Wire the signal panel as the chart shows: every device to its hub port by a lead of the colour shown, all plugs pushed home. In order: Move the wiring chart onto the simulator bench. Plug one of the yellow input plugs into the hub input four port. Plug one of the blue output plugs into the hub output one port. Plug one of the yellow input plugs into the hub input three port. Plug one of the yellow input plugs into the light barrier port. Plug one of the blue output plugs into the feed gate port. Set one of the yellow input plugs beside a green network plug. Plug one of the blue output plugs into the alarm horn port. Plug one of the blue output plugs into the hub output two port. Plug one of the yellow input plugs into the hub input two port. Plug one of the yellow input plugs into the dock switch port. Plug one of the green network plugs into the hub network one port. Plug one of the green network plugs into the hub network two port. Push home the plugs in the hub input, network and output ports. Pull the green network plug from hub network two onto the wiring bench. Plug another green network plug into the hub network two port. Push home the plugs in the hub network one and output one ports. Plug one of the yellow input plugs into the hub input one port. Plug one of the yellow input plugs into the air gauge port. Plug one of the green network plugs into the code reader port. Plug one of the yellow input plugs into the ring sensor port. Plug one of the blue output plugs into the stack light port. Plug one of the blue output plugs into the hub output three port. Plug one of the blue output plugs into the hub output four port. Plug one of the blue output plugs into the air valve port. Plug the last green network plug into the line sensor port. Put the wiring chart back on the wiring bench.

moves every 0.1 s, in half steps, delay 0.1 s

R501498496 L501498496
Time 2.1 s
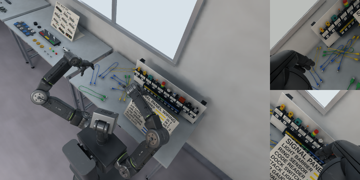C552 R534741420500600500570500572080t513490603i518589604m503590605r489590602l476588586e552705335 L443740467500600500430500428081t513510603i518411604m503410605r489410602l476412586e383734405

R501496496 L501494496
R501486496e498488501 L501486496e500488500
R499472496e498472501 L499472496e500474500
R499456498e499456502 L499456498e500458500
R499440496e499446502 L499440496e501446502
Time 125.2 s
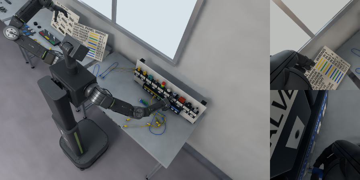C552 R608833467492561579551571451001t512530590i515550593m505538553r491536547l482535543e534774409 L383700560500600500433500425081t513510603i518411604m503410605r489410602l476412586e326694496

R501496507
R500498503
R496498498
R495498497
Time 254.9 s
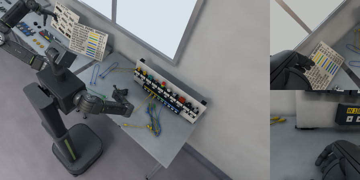C552 R513844506485581557595496530016t511519590i514558591m505537562r492533555l482532551e517774413 L368700545500600500434500425081t513510603i518411604m503410605r489410602l476412586e311694479

R517474429498510507500e526476442
Rt503501500
Rt502501500
hold
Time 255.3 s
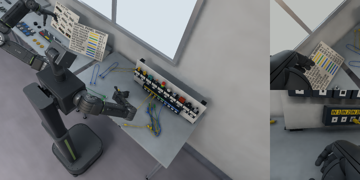C552 R515840497486581557597500525014t513520590i514558591m505537562r492533555l482532551e521770405 L368700544500600500434500425081t513510603i518411604m503410605r489410602l476412586e311694479

hold
hold
hold
hold
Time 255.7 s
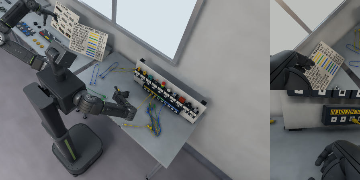C552 R515840497485581556597500525014t514520590i514558591m505537562r492533555l482532551e521769404 L368700545500600500434500425081t513510603i518411604m503410605r489410602l476412586e311694479

hold
hold
hold
hold
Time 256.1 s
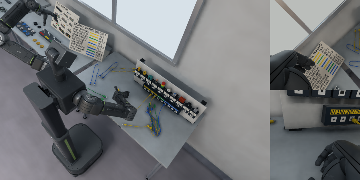C552 R515840497485581556597500525014t514520590i514558591m505537562r492533555l482532551e521769404 L368700544500600500434500425081t513510603i518411604m503410605r489410602l476412586e311694479

hold
hold
hold
hold
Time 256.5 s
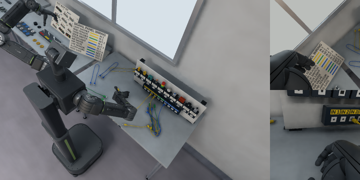C552 R515840497485581557597500525014t514520590i514558591m505537562r492533555l482532551e521769404 L368700544500600500434500425081t513510603i518411604m503410605r489410602l476412586e311694479

hold
hold
R484498506500486500500
R468498515500472500500
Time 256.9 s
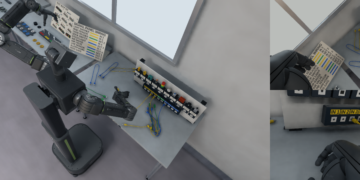C552 R515840497485581556597500525014t514520590i514558591m505537562r492533555l482532551e521769404 L368700544500600500434500425081t513510603i518411604m503410605r489410602l476412586e311694479

R455498524500462500500
R452500527500458500500
R462498520503468500500
hold
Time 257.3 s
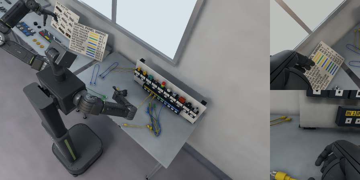C552 R508840500475581553591500542014t514521590i514558591m505537562r492533555l482532551e521769405 L368700544500600500434500425081t513510603i518411604m503410605r489410602l476412586e311694479

hold
R496500498500496500500
Re502492506
hold
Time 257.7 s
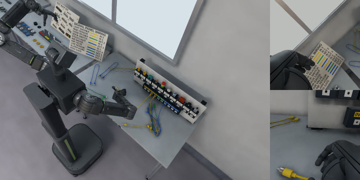C552 R506840501472581552588500548014t514521590i514558591m505537562r492533555l482532551e521769406 L368700544500600500434500425081t513510603i518411604m503410605r489410602l476412586e311694479

R502498499
hold
hold
hold
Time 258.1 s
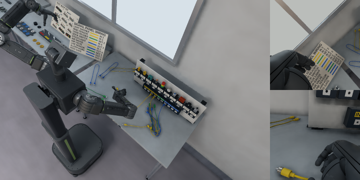C552 R506840501472581551588500548014t514521590i514558591m505537562r492533555l482532551e522768407 L368700544500600500434500425081t513510603i518411604m503410605r489410602l476412586e311694479

hold
hold
hold
R496500501
